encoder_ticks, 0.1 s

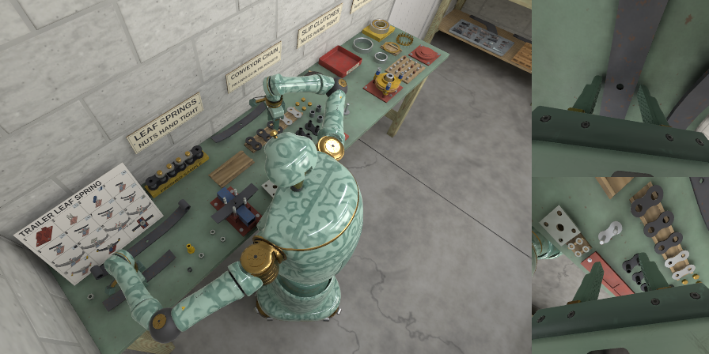R joints 117 76 -80 127 160 -136 54, 375 -331 242, 1 0 -100, 78 -62 1, 55. L joints 87 67 -88 85 -123 93 -116, 516 453 16, 0 0 -100, 96 -28 0, 55. Torso joints 246. Base. Camera -60 472 1268, 27 -46 -85, -86 -51 0
3382,2911,1137,3496,3863,498,2666,55,3036,2806,1052,3016,651,3109,732,55,246,0,0,2048

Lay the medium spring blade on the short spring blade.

3382,2911,1136,3496,3862,499,2666,55,3032,2804,1052,3013,651,3105,733,55,246,0,0,2048
